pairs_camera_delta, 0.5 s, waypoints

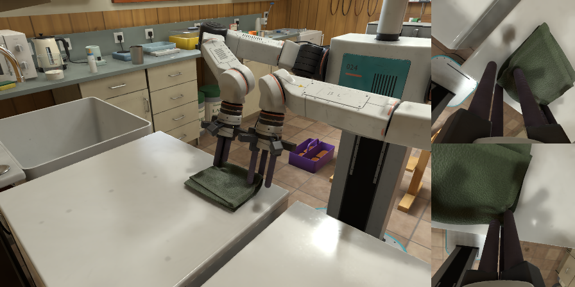R 14 60 884, -18 94 27, -94 -9 -33, 10. L 118 99 790, -14 96 25, -95 -6 -31, 38. Camera 488, -2 -89 -46

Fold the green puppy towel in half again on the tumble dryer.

R: position x=+0 y=+0 z=+0 rotation rx=-0.7 ry=+0.2 rz=-1.3 grip=-5 | L: position x=-21 y=-33 z=-35 rotation rx=+1.7 ry=+13.5 rz=+7.4 grip=+10
